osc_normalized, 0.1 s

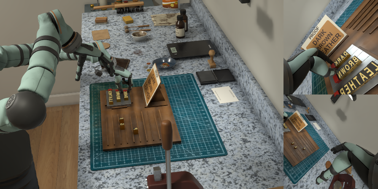R 419 -206 326, 0 0 -100, 100 0 0, 81, tips 13 -10 103, 18 89 104, 3 90 105. L 583 179 41, 0 3 -100, -99 16 1, 6, tips 13 -26 105, 13 -53 106, 6 -38 52. Base. Camera 260 -1457 952, 20 85 -49, 96 -27 -6

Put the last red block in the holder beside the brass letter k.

[0.000, 0.000, 0.000, 0.000, 0.000, 0.000, -1.00, 0.000, 0.000, 0.000, 0.000, 0.000, 0.000, 0.000, 0.000, 0.000, 0.000, 0.000, 0.000, 0.000, 0.000, 0.000, 0.77, 0.000, 0.006, 0.000, 0.000, -0.007, 0.000, 0.000, 0.000, 0.000, 0.000, 0.000, 0.000]
